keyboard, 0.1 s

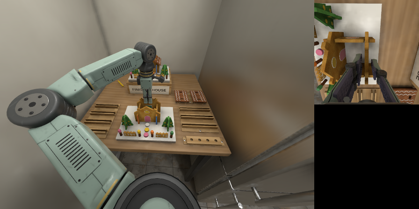R -50 380 454, 0 100 0, 4 0 100, 21. Base. Head 0 43. Camera 503, 0 68 73, 100 0 0

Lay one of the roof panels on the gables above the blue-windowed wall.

> r6
